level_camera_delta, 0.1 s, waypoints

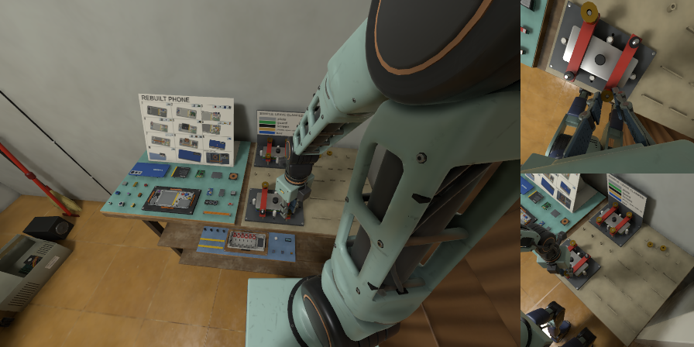R 98 568 325, 0 100 0, 81 0 59, 25. Base. Head 0 49. Camera 638, 0 75 66, 100 0 0

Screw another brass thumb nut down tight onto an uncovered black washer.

R500499500500501500495 B500499500 E500499
